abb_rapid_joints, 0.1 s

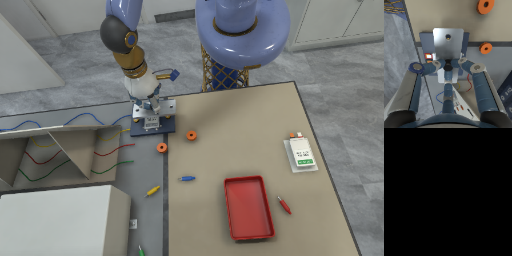R joints 49 28 7 109 -5 43 -9, 377 -301 91, 0 0 -100, 86 -50 0, 13, tips 0 -14 146, 13 8 146, -12 8 145. Torso joints 534. Base. Camera 773 -142 620, -49 -7 -87, 6 99 -12
MoveAbsJ [49.2,27.8,7.1,109.5,-4.8,42.8,-9.1], vmax, fine, tool0;
g_MoveTo 13.2;
Set_thumb [0.0,-14.4,145.7];
Set_index [12.5,7.6,145.7];
Set_middle [-12.3,8.0,145.5];
Set_torso [533.7];
Set_base [0.0,0.0,0.0];

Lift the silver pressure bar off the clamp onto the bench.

MoveAbsJ [44.6,22.5,7.6,117.7,-4.5,40.0,-3.8], vmax, fine, tool0;
g_MoveTo 11.0;
Set_thumb [0.0,7.1,132.7];
Set_index [-14.4,-8.4,125.2];
Set_middle [14.3,-8.9,124.9];
